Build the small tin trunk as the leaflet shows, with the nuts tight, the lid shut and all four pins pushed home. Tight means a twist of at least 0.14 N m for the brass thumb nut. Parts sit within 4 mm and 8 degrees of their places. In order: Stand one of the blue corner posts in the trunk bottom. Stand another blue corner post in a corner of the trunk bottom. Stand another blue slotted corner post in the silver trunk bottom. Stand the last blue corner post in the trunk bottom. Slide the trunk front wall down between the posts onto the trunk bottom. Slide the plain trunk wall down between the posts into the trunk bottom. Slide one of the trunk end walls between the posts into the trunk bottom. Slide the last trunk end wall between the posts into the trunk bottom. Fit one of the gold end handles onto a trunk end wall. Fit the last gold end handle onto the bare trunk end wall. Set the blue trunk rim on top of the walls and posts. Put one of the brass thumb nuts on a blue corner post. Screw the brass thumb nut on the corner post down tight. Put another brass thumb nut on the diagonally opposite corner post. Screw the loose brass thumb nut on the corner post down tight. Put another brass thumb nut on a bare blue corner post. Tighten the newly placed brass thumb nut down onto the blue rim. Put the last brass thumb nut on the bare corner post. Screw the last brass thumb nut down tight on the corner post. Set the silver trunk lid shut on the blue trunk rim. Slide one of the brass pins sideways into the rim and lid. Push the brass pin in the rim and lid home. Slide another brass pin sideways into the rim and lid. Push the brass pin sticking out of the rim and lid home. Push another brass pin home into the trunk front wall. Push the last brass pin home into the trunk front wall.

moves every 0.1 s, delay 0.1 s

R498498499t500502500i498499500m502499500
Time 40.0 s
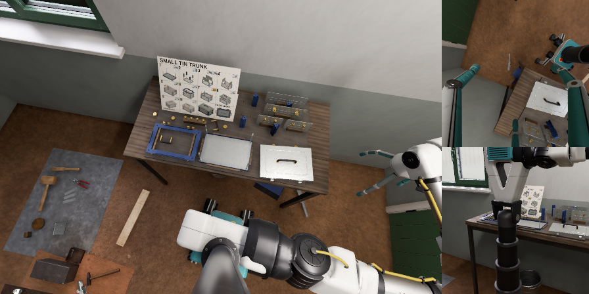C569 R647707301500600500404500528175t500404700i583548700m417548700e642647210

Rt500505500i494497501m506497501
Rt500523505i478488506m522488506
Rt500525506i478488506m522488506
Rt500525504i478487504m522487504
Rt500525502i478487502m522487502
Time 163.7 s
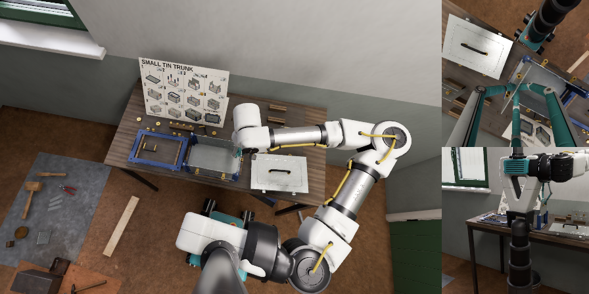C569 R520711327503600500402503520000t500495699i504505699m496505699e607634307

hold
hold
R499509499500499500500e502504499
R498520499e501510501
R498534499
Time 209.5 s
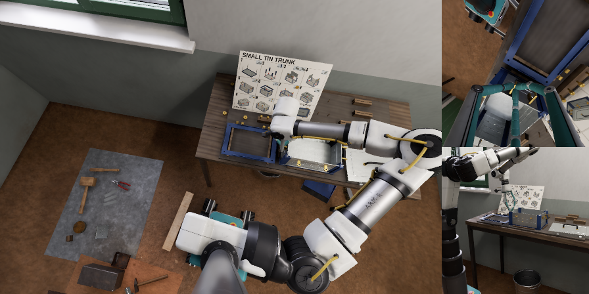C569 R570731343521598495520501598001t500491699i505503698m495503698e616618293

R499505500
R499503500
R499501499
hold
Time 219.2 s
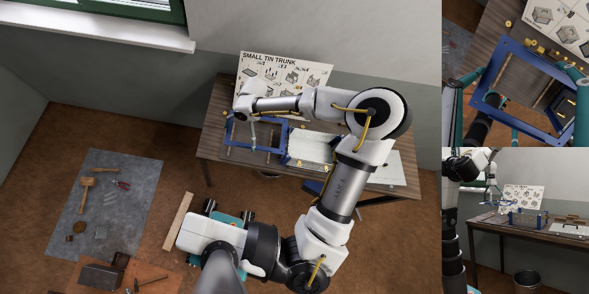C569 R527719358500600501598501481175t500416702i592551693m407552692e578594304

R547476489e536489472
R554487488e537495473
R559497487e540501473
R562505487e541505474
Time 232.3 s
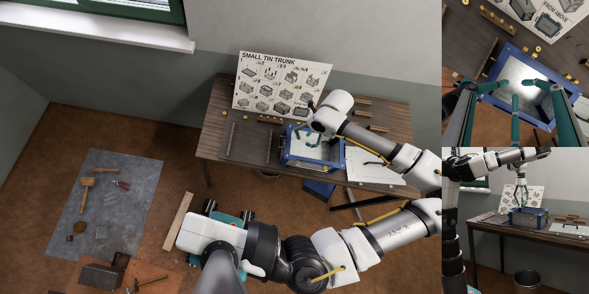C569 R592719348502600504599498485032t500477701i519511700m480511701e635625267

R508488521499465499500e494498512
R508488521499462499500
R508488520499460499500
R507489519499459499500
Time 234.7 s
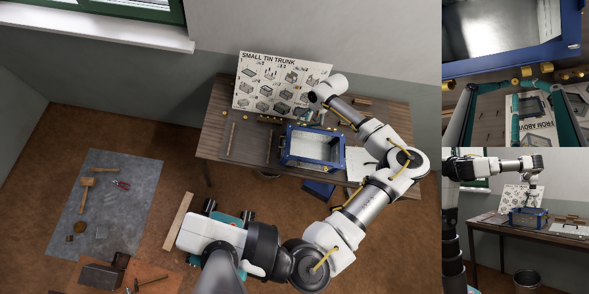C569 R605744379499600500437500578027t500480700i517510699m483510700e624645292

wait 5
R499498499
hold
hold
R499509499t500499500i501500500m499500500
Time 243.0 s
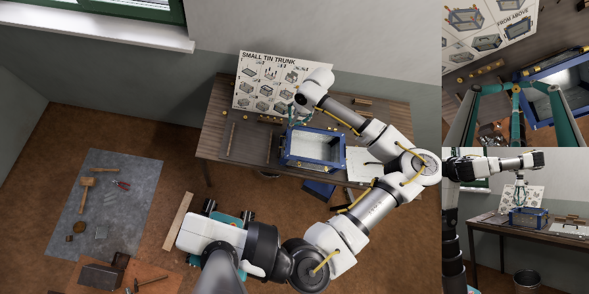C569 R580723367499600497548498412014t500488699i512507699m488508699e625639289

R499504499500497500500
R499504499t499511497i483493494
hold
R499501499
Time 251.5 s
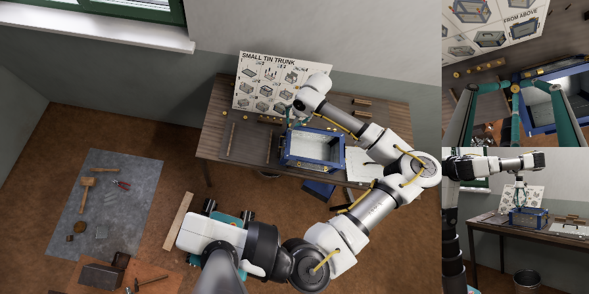C569 R581727367499600500554500416027t500480700i517509700m483510699e627642288

R498499499500524500500t500506500i495497500m504498500
R499499499500544500500t500501500i495497500m500500499e500500500
R499499499500560500500t500506498i492496497m506496497
R499499499500566500500t500511496i486494494m512492495e500496499
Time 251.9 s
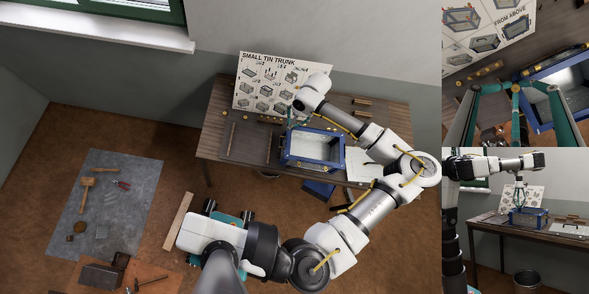C569 R581726367500600500532500405018t500485700i514506701m487508700e627641288

R498499499500568500500i486496494m513491495
R498498499500569500500i486497495
R498498499500569500500i487498496e500499500
R498498500500569500500m512490496
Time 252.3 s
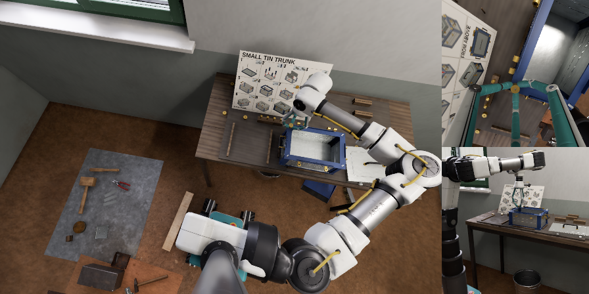C569 R581726366500600500454500411015t500486699i512504699m488508699e626639288

R498498500500569500500i486498496e499497501
R498498500500569500500
R498498500500570499500t500510497i485497495m512489495e500496499
R498498500500570499500t500512496i482496494m514488494
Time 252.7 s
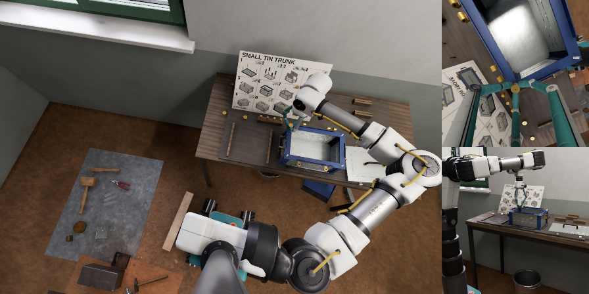C569 R580726367500600500404500474015t500487699i512505700m488508700e626639288

R498498500500569500500t500513496i481496493m516487493e499497501
R498498500500569500500t500513495i480495492m517487492
R499498500500569500500e500496499
R499498500500569500500m516487492
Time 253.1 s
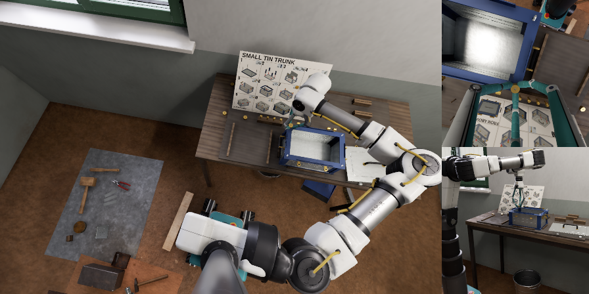C569 R580726367500600500416500554014t500487699i512505699m488507700e626638288

R499498500500569500500i480496493
R499498500500569500500t500511496i483498494m514489494e500497499
R499498500500570500500t500509497i486499495m512491495
R500498500500570500500t500510497i485497494m514490494e499494500
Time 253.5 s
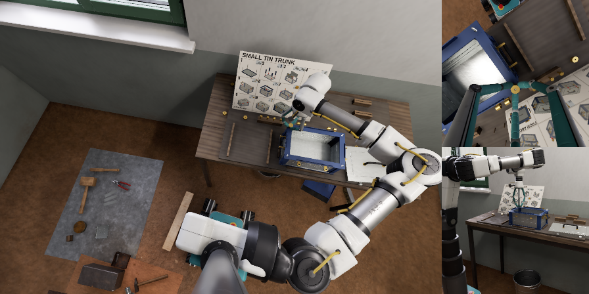C569 R580726367500600500483500598014t500487699i511506699m487507699e626637289

R500498499500570500500t500511497i483495494m517488493
R500498499500569499500t500508497i487497495m514490494
R500498498500569499500t500509497i485496495m516489494e500497499
R500498498500569500500t500511496i483495494m517488493
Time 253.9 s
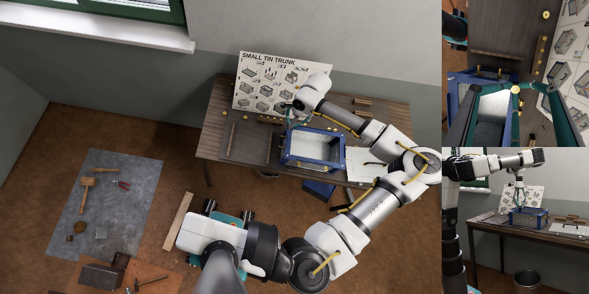C569 R580726367500600500562500579015t500487699i511507699m487507699e626635289

R499498498500569500500t500512496i481494493m519487492e500494498
R499498498500569500500
R499498498500569500500m518488493
R499498498500566500500e499495500
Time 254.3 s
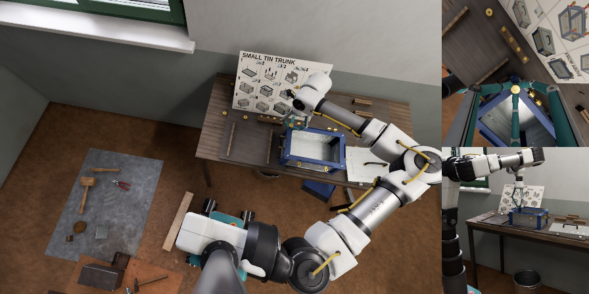C569 R580726367500600500600500508014t500487699i511507699m487508699e625633288

R499498498500547500500
hold
hold
hold
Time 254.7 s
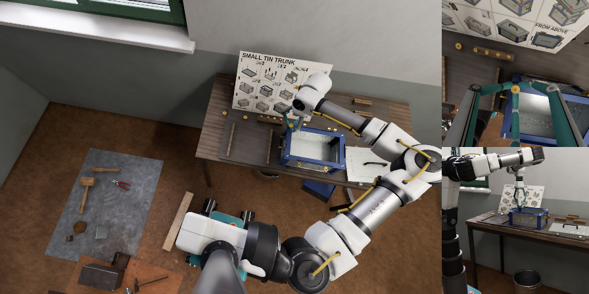C569 R581727367500600500586500449014t500487699i511506699m487508700e625632289

hold
R498498498500498500500t500506498i490498497m509494497
R498497498500493500500t500501500i499500500m500500501
R498498498500476500500t500499500i501500500m499500500
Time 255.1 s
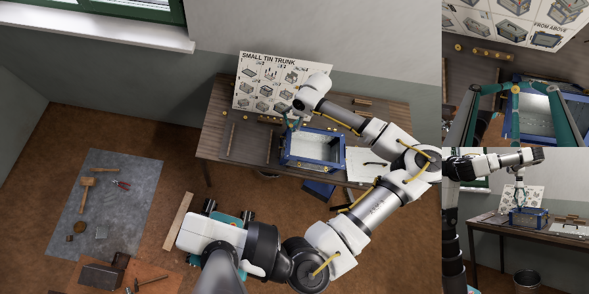C569 R580726367500600500586500450015t500487699i511507700m487508700e625632289

R499498498500456499500t500498500i501501500m499501500
R499499498500440499500t500498499i501501499m499501499e502506499
R499499499500434500500t500498499i502501499m498502499
R499499499500432500500t500497500i503501500m497501500e502503498
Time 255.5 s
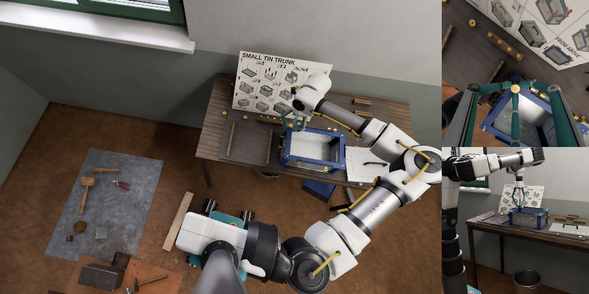C569 R581726367500600500600500499020t500484699i513508699m485509700e625633289

R499499499500431500500t500498500m498501500
R499498499500430500500
R498498499500430500500t500499500e502506499
R498499500500431500500t500499501
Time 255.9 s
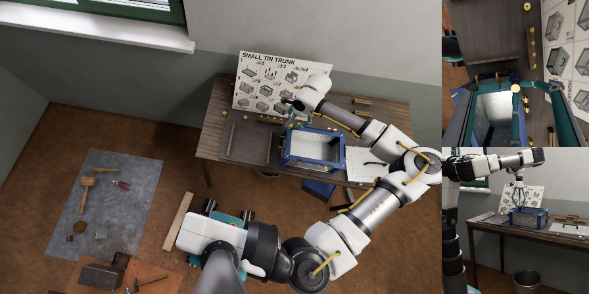C569 R581726367500600500568500573025t500482699i516509700m483510700e626635288

R498499500500431500500
R499499499500431500500e501505500
R499498499500430500500
R499499499500430500500
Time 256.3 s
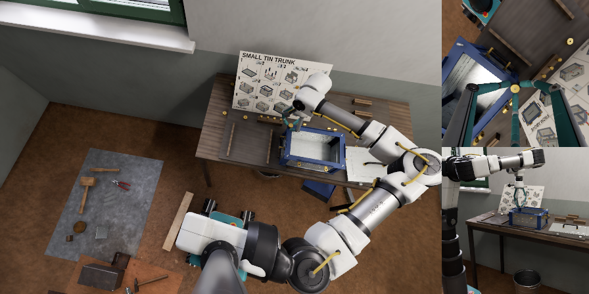C569 R580726367500600500491500600026t500481700i516509700m483510700e626637288

R498499499500430499500e500504501
R498499499500431499500
R498498500500431500500
R498498499500431500500e501505500
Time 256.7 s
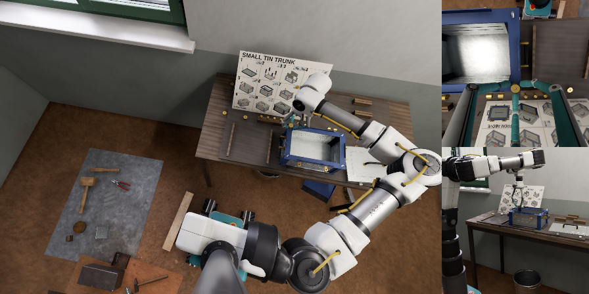C569 R580726366500600500420500560026t500481700i516509700m483510699e626637288

R499499499500430500500
R499499499500430500500e501502499
R499499499500430500500
R499499500500431500500e500501500
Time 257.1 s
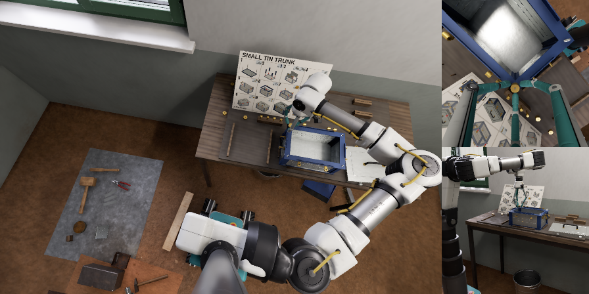C569 R580726367500600500402500481026t500481700i516509700m483510699e626639288

R499499499500431499500
R498499499501431499500
R498499499500430500500e501503499
R499498500500430500500
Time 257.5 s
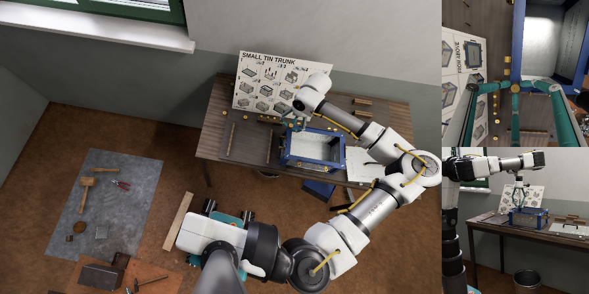C569 R580726366500600500448500415026t500481700i516509700m483510699e626640288

R499498500500431500500
R498498500500431500500e501503499
R499499499500435500500
R499499499500454500500
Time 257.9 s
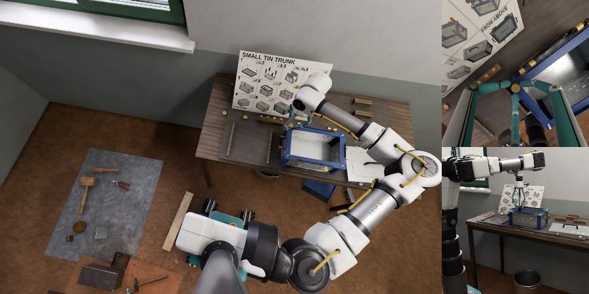C569 R580726366500600500528500404026t500481700i516509700m483510699e627640288

R499499499500476500500
hold
hold
hold
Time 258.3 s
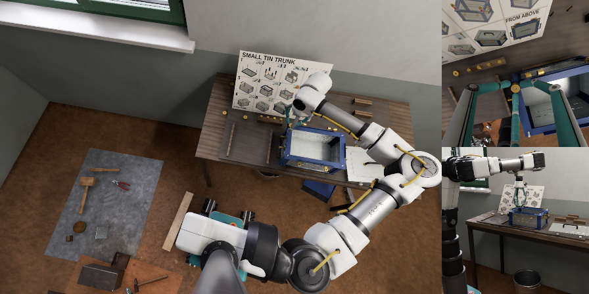C569 R580726366500600500556500417026t500481700i516509700m483510699e627641288

R499499499500502500500t500503500i497498500m502499500
R499499499500507500500t500506500i495497500m507496500
R499499499500524500500m509495500
R499499499501544500500t500506500i495497500m504497500e500498500
R499499499500560499500t500504498i494497498m503498498
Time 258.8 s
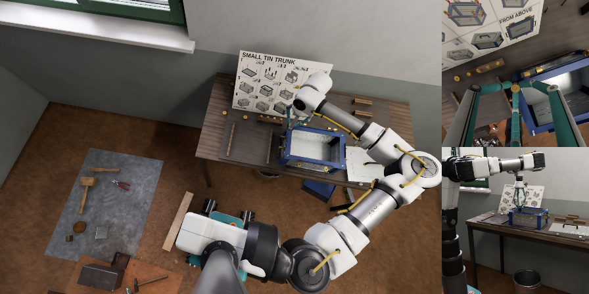C569 R580726366500600500542500409017t500485700i513507700m487508700e627641288

R499499499500566500500t500509496i487494495m509494495
R499499499500569500500t500513495i483492493m515491493e500499500
R499499499500569500500t500510497i487494495m511493496
R498498499500570500500i487494495m511493496e500495499
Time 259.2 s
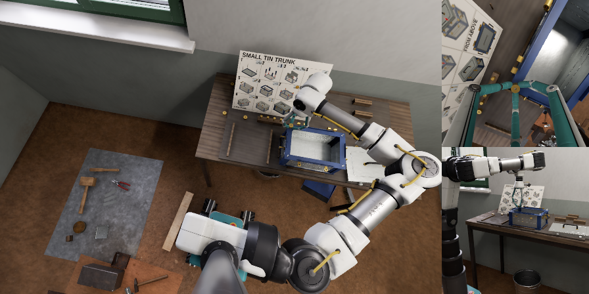C569 R581726366500600500466500406015t500486699i512506700m488507699e627640288

R498499499500569500500
R498498499500569500500
R498499499500569500500e500499500
R498499499500570500500
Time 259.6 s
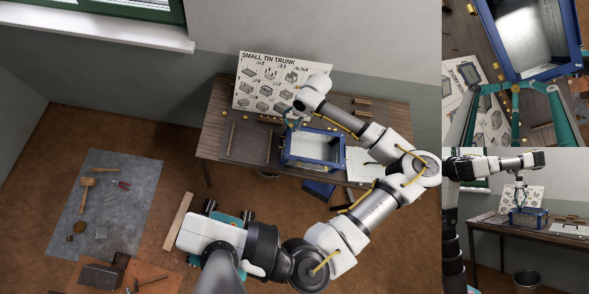C569 R581726367500600500407500462015t500486699i512506700m488507699e627639288

R498498499500570500500e499497501
R499499499500570500500
R499499499500569500500t500511496i486493494m512493495e500496499
R499499499500569500500t500510497i487494495m511493496
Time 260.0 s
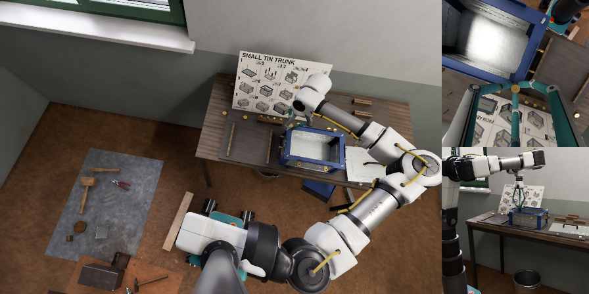C569 R581727367500600500410500544015t500486699i512506700m488507699e626639288

R498498499500569500500
R498498500500570500500e500497499
R498499500500570500500
R499499500500570500500e499495500
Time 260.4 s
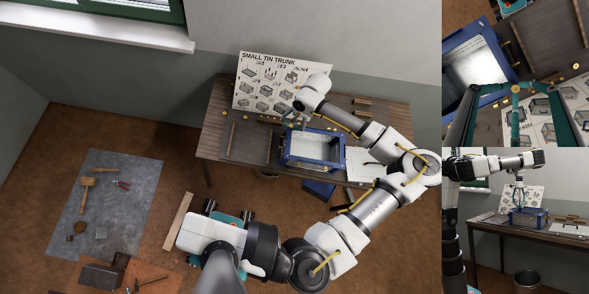C569 R580726366500600500472500596015t500486699i512507700m488507699e626638288

R499499499500570500500
R499498499500569500500
R499499499500569500500e500496499
R499499499500569500500
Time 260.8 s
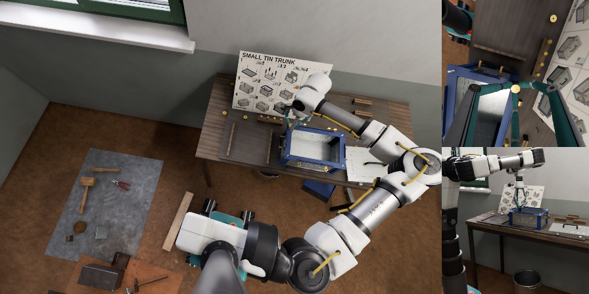C569 R580726366500600500552500585015t500486699i512507700m488507699e626636288

R499499499500570500500
R499499499500570500500e499498501
R499499499500570500500
R499499499500569500500e499495500
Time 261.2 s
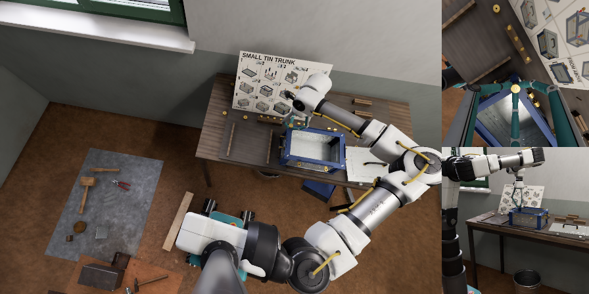C569 R580727367500600500598500518015t500486699i512507700m488507699e625635288

R499499499500566499500
R499499499500546499500t500509497i486493494m511494495
R499499499500524500500
hold
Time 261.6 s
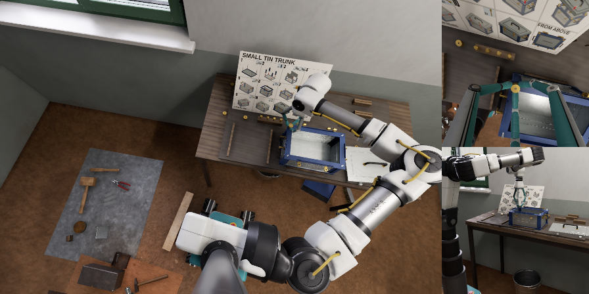C569 R581727366500600500587500451015t500486699i512507699m488507699e625633289

hold
hold
R499498499500498499500t500505499i493497498m506497499
R499498499500494499500t500500501i500500501m500500501
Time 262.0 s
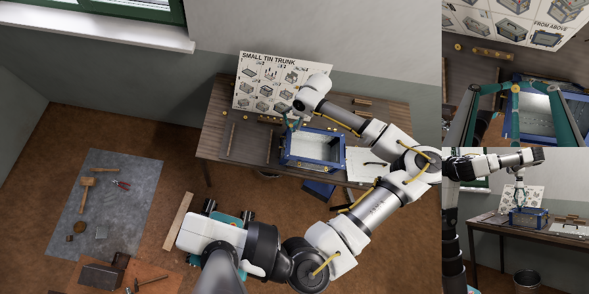C569 R581727366500600500586500449015t500486699i512507699m488507699e625633288

R499498499500476499500t500499500i501501500m499500500
R499499499500456500500t500499499i501501499m499501499e501502499
R499499499500440500500t500498499i502501499m499502499
R499499499500434500500t500497500i502501500m498502500
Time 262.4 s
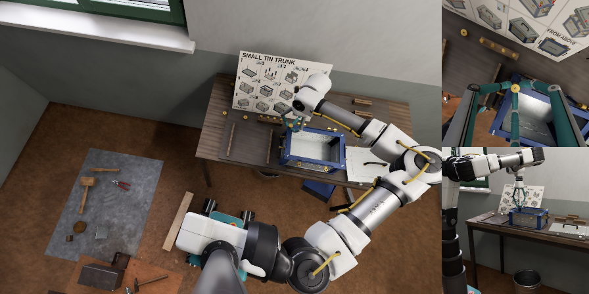C569 R581727366500600500598500480019t500484699i514508699m486507699e625633289

R498498499500431500500t500498500m499501500e502506499
R498499499500431500500i502501500m499500500
R498499500500430500500m499501500e501505500
R498499500500431500500
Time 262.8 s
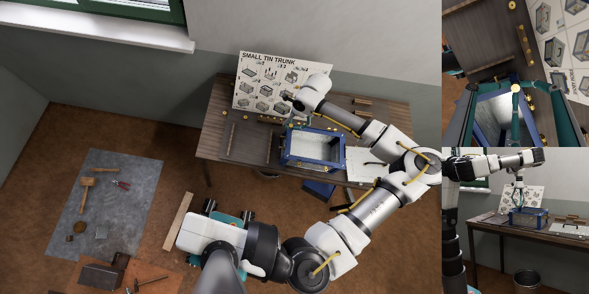C569 R581726366500600500582500558024t500481699i516509699m485509699e626635288

R499499500500431500500t500499500e501505500
R499499499500431500500
R499499499500430500500e502503498
R499499499500430499500
